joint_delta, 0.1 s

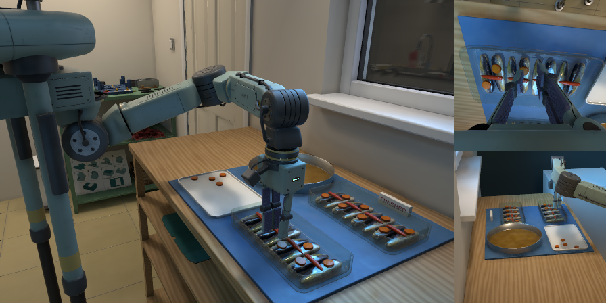R joints 21 109 89 93 -109 -90 -104, 413 -498 71, 0 0 -100, 17 99 0, 24. Torso joints 618. Base. Camera -75 -880 451, 63 70 -34, 74 -67 0

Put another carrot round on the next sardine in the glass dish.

R420505461570489487525500 B500500500
